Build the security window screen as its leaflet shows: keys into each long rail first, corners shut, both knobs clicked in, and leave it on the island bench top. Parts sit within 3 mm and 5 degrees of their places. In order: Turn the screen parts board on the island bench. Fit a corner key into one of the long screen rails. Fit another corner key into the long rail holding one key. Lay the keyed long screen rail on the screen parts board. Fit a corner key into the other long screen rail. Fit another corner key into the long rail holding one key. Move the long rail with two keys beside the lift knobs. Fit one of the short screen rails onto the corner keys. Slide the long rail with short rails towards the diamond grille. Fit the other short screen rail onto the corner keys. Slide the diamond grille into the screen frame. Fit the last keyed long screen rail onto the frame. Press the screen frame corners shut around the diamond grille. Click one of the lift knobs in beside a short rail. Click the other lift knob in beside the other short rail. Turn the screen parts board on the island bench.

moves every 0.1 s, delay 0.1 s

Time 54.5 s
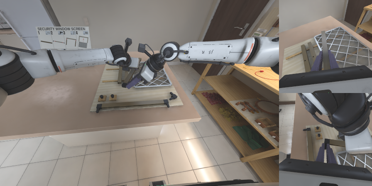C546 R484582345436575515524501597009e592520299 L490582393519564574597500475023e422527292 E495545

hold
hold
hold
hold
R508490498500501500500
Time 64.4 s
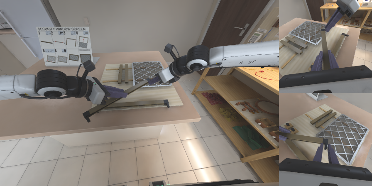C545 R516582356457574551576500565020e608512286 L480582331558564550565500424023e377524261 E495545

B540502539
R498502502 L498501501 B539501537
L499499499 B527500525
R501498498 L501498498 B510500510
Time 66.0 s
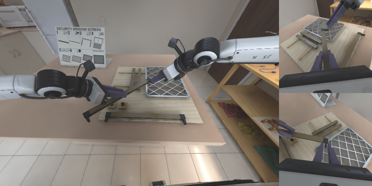C545 R519576353456576548569495572020e611510282 L480582331558564550565500424023e377524261 E495545

R490501506504472486500 L503501502499502499500
R489503508505472486500 L505500503499502499500
R489504508505472486500 L506500503499502499500
R490505508505473486500 L506501503498503499500
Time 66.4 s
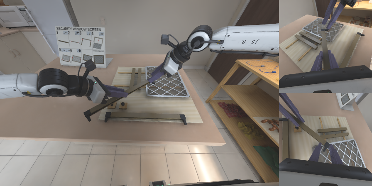C546 R515575355455582535532478592036e605511288 L481582332560564548564499423023e378524261 E495545

R490505509506473486500 L506501503498503499500
R490504509506472486500e472500516 L507501503499504499500
R491504509505472486500e470499515 L507501504499504498500
R491504509505473486500 L507501505498504498500
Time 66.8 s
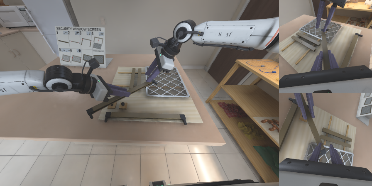C546 R510578359462589524486469594036e594512295 L484583333563564544560496420023e380523264 E495545

R491505510506473486500 L507501504498504499500
R491505510506473486500 L507501503498503499500
R491504510505473486500 L506501503499503499500
R491504511505472486500 L506500503499503499500
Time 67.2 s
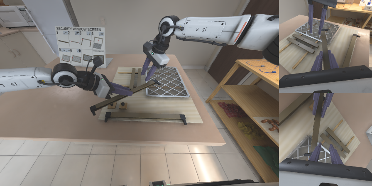C546 R506580363473595517443470576036e580513301 L487584335567564538555492417023e382525267 E495545

R492504511505472486500 L506500503499503498500
R492504511506473486500 L505501503499502498500
R491503511506473486500 L504501503499502499500
R492503510505475487500 L504500502499502500500
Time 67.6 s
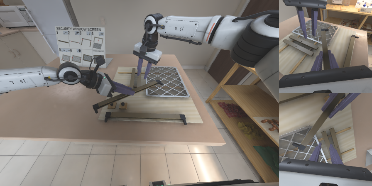C546 R502581368487598515412481543036e564515304 L490584336570563534551490414023e383528269 E495545

R493503510504478489500 L504500502499502500500
R495503509504481490500 L504500502499502499500
R495502506504485492500 L503500502
R497501504502492496500
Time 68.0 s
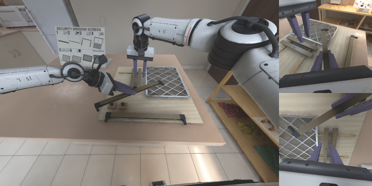C546 R499583372500598520400498507036e550517304 L492584338571563530548487413023e385530272 E495545

L501500500500500500500
hold
hold
R500511502
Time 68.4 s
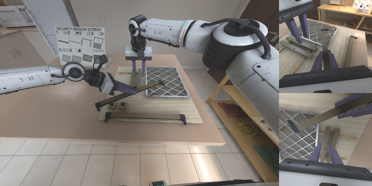C546 R498583373501598520400500502036e549517304 L492585338571563530548487413023e385530272 E495545

R501522504
R501528505
R500527504
R500521503
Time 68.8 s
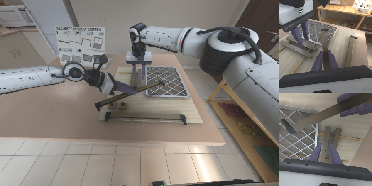C546 R499591374501598520400500503036e549522305 L492585338571563530548487413023e385530272 E495545

R500514502
R500507501
hold
hold
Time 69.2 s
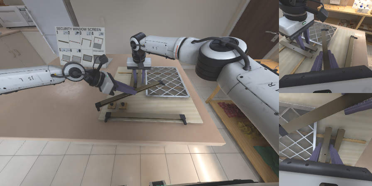C546 R499598375501598520400500502036e548526305 L492585338571563530548488413023e385530272 E495545

R500499500500500500464
hold
hold
hold
hold
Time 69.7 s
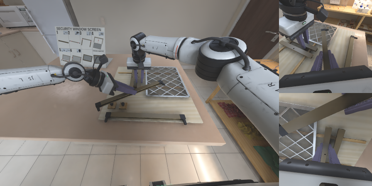C546 R499598375501598520400500503023e548525305 L492585338571563530548487413023e385530272 E495545

hold
R500487500
R500472500
R502459498501503500500
R505454495501508499500
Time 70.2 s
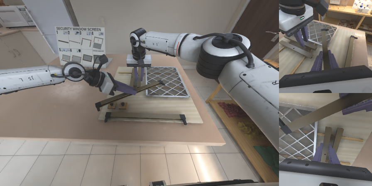C546 R499592375501598521400500503023e548523305 L492585338571563530548487413023e385530272 E495545

R513463489500517499500e505474495
R518478483500526498500
R522490480500530498500
R522495480500530498500
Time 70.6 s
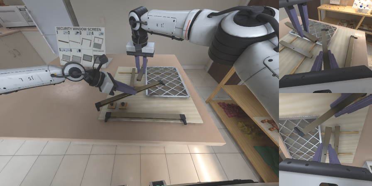C546 R503576371507598521404501527023e551512303 L492584338571563530547487413023e385530272 E495545

R522497480500530498500
R521498479500531498500
R521498479499531498500
R521497479500530498500
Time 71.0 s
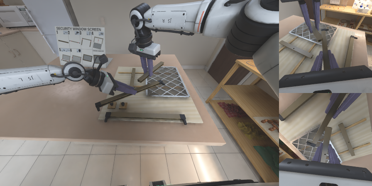C546 R513575362519597516426503568023e557507301 L492584338571563530547487413023e385530272 E495545

R521498479500530498500
R520498478500531498500e509491496
R520497478500531498500
R520497478500530497500
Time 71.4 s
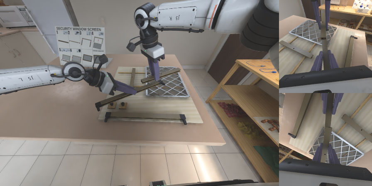C546 R522574352526596505465504594023e562503300 L492584338571563530548487413023e385530272 E495545

R520497479500530498500
R519498479500530498500
R519497478500531498500
R519497478500531498500
